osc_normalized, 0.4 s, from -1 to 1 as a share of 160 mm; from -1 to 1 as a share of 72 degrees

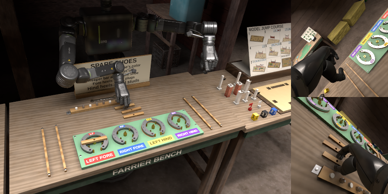R 322 7 23, 0 -1 -100, 100 0 0, 26, tips 15 26 124, 24 67 125, 6 68 125, -10 40 66, -21 39 60. L 523 366 302, 0 -1 -100, -94 34 0, 19, tips 17 -23 106, 17 -71 108, 6 -44 74, -10 -40 66, -22 -39 59. Base. Camera 1396 -405 920, -72 37 -59, 40 91 7

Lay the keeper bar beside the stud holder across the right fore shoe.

[-0.026, -0.002, -0.045, 0.000, 0.000, 0.000, 0.45, 0.000, 0.000, 0.000, 0.000, 0.000, 0.000, 0.000, 0.000, 0.000, 0.000, 0.000, 0.000, 0.000, 0.000, 0.000, 0.000, 0.000, 0.000, 0.000, 0.000, 0.000, 0.60, 0.000, 0.000, 0.000, 0.000, 0.000, 0.000, 0.000, 0.000, 0.000, 0.000, 0.000, 0.000, 0.000, 0.000, 0.000, 0.000, 0.000, 0.000]
